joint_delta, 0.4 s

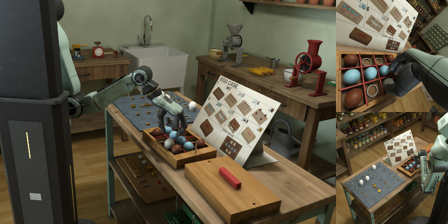R joints 99 9 115 -1 -87 1, 12 -525 101, 0 0 -100, -19 -98 0, 46, tips 19 24 148, 31 89 150, 8 89 150, -14 48 78. Torso joints 709. Base. Camera -1223 -587 674, 93 6 -37, 8 -100 4

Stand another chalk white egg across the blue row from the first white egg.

R369523483424483606501t500500500i500500500m500500500r500500500 B500500500
